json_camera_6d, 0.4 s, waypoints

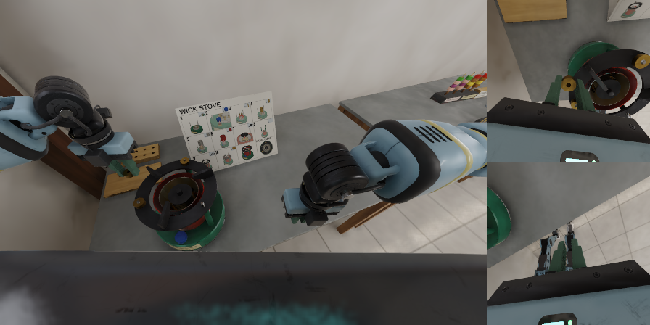R 143 145 423, -1 63 78, 100 -4 4, 12. L -320 25 451, 0 64 77, 100 -4 4, 26. Base. Camera 620, 0 -64 -77
{"right": {"position": [0.143, 0.145, 0.423], "rotation": [-0.054, -0.777, 0.627, 0.999, -0.037, 0.039], "gripper": 0.012}, "left": {"position": [-0.320, 0.025, 0.451], "rotation": [-0.052, -0.770, 0.636, 0.999, -0.037, 0.037], "gripper": 0.026}, "base": [0.000, 0.000, 0.000]}

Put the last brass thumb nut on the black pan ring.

{"right": {"position": [0.143, 0.145, 0.423], "rotation": [-0.054, -0.778, 0.626, 0.999, -0.037, 0.040], "gripper": 0.012}, "left": {"position": [-0.188, 0.034, 0.384], "rotation": [-0.513, -0.657, 0.553, 0.858, -0.392, 0.331], "gripper": 0.018}, "base": [0.000, 0.000, 0.000]}
